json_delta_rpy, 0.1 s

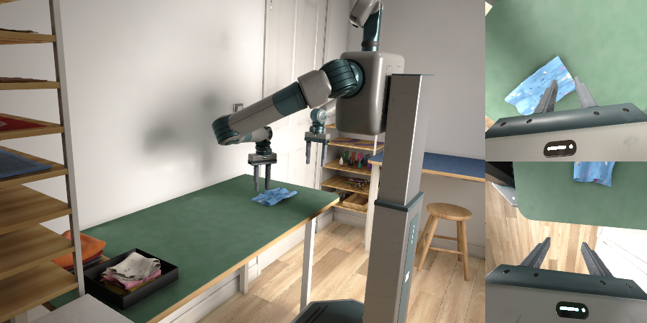R 416 -354 912, 0 1 -100, 100 -4 0, 79. L 486 52 855, 0 -1 -100, 48 88 -1, 43. Base. Camera -464 1469 1396, 58 -78 -24, -80 -61 2

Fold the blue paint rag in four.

{"right": {"position": {"x": -6.1, "y": -11.4, "z": 2.8}, "rotation": {"roll": 0.0, "pitch": 0.1, "yaw": -0.6}}, "left": {"position": {"x": -0.8, "y": 0.2, "z": -1.0}, "rotation": {"roll": 0.0, "pitch": 0.1, "yaw": 3.5}, "grip": 0.32}}
